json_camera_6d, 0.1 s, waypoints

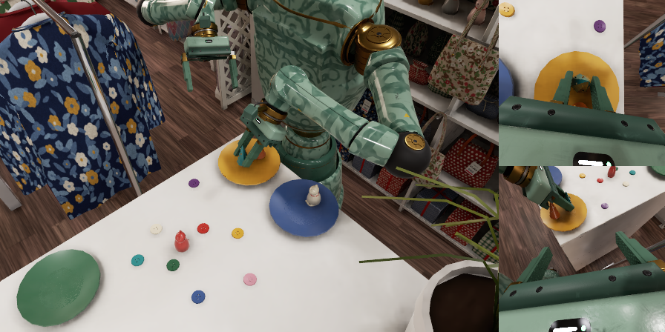R -95 -211 980, 15 99 -3, -93 14 -34, 110. L -15 -22 932, -49 76 43, -52 -65 56, 31. Camera 729, -2 -66 -75
{"right": {"position": [-0.095, -0.211, 0.980], "rotation": [0.329, -0.075, -0.941, -0.932, 0.135, -0.337], "gripper": 0.110}, "left": {"position": [-0.015, -0.022, 0.932], "rotation": [-0.701, -0.054, -0.711, -0.517, -0.648, 0.559], "gripper": 0.031}}

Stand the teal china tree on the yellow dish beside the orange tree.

{"right": {"position": [-0.094, -0.211, 0.981], "rotation": [0.329, -0.076, -0.941, -0.932, 0.135, -0.337], "gripper": 0.110}, "left": {"position": [-0.015, -0.017, 0.937], "rotation": [-0.701, -0.053, -0.711, -0.518, -0.648, 0.558], "gripper": 0.021}}
